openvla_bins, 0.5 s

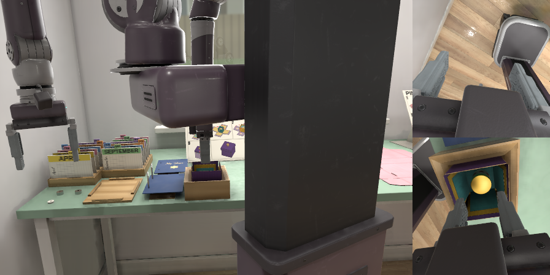R -4 61 870, 4 97 23, -6 -23 97, 47. L -341 46 588, 3 97 23, 90 -13 42, 94. Base. Camera 375, -3 -97 -23

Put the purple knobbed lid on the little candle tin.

161 120 132 128 128 128 137 128 128 128 128 128 128 255 128 128 128
